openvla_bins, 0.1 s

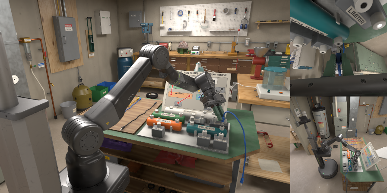R 383 107 995, 28 89 -37, 91 -13 38, 13. Base. Camera 1445, -2 -94 -33

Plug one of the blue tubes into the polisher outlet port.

128 128 128 128 128 128 0 128 128 128
